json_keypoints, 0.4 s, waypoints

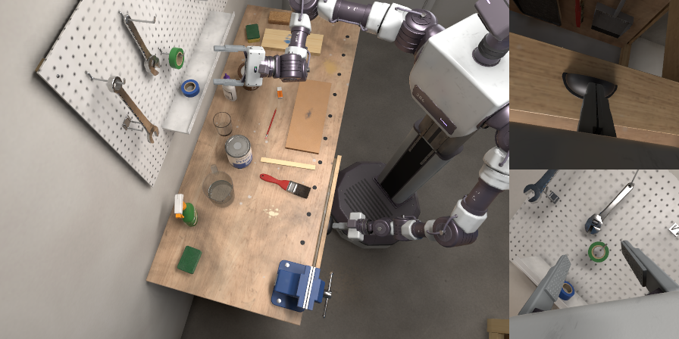R 647 -413 1456, 89 -39 23, -38 -37 85, 90. L 458 73 766, 60 -54 -59, 66 75 0, 0. Camera 840 261 2277, -14 -36 -92, -87 50 -7
{"right": {"points": [539.7, -365.9, 1428.7, 667.6, -392.4, 1409.7, 625.9, -433.2, 1502.5]}, "left": {"points": [385.3, 137.6, 837.1, 464.5, 80.7, 766.4, 451.2, 65.8, 766.4]}}

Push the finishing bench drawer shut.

{"right": {"points": [540.5, -367.7, 1428.0, 668.3, -394.2, 1409.0, 626.7, -435.1, 1501.7]}, "left": {"points": [418.9, 103.7, 832.3, 500.3, 44.5, 766.3, 487.0, 29.5, 766.4]}}
